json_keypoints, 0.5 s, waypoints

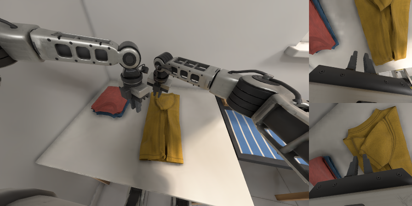R 560 74 68, 21 14 -97, -23 -96 -19, 15. L 397 139 122, -4 2 -100, -49 -87 0, 20. Base. Camera 120 14 438, 70 12 -70, 17 -99 0
{"right": {"points": [535.3, 57.6, 183.8, 564.4, 91.3, 70.9, 556.4, 57.4, 64.3]}, "left": {"points": [401.6, 136.6, 241.8, 386.8, 122.0, 122.0, 406.4, 156.4, 121.9]}, "base": [0.0, 0.0, 0.000]}

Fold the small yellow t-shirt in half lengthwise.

{"right": {"points": [503.8, -39.9, 243.4, 517.8, -12.6, 126.0, 510.4, -47.2, 122.5]}, "base": [0.2, 0.0, 0.000]}
